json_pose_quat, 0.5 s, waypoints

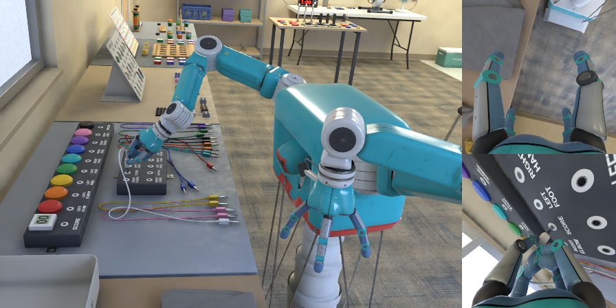R 568 -258 867, 71 -9 -70, -3 99 -16, 7, tips 0 -8 126, -12 0 96, 0 13 122, 17 0 76. L 234 458 1025, 0 0 -100, -50 -87 0, 126, tips 0 73 123, 73 0 123, 0 -73 123, -73 0 123. Base. Camera 577 1105 1506, -22 -89 -41, -98 21 6
{"right": {"position": [0.568, -0.258, 0.867], "rotation": [0.381, -0.043, 0.921, -0.067], "gripper": 0.007, "thumb": [0.000, -0.008, 0.126], "index": [-0.012, 0.000, 0.096], "middle": [0.000, 0.013, 0.122], "ring": [0.017, 0.000, 0.076]}, "left": {"position": [0.234, 0.458, 1.025], "rotation": [0.001, 0.966, -0.260, -0.001], "gripper": 0.126, "thumb": [0.000, 0.073, 0.123], "index": [0.073, 0.000, 0.123], "middle": [0.000, -0.073, 0.123], "ring": [-0.073, 0.000, 0.123]}, "base": [0.000, 0.000, 0.000]}

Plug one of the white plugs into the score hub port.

{"right": {"position": [0.567, -0.261, 0.860], "rotation": [0.381, -0.043, 0.921, -0.066], "gripper": 0.000, "thumb": [0.000, 0.016, 0.110], "index": [-0.018, 0.000, 0.084], "middle": [0.000, -0.011, 0.107], "ring": [0.017, 0.000, 0.080]}}
